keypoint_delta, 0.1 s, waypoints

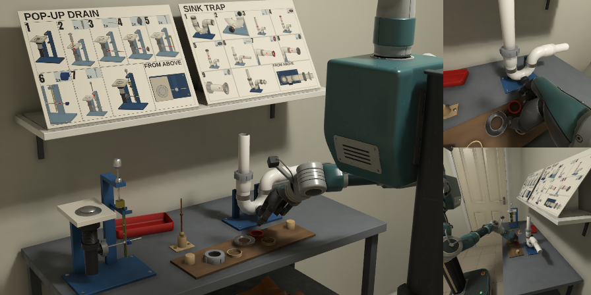R 111 681 1598, -58 81 4, 9 1 100, 31, tips 15 15 124, 15 79 126, 6 43 74, -10 40 66, -22 39 60. Base. Camera 757, 0 29 96, 100 0 0

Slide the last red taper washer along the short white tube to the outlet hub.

R500530520500500504500500495t500502500i500499500m500501500r500501499l500500499 B500500500
